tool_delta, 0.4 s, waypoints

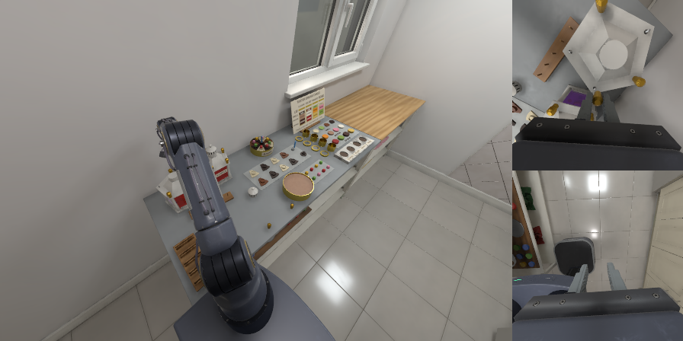R 453 481 -85, 0 100 0, 68 0 -73, 35. L -357 604 617, 1 100 0, -94 1 34, 18. Base. Head 47 46. Camera 795, 0 72 69, 100 0 0

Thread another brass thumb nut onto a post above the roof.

R500500500500500500500 L500498502499500500497 B500500500 E499500
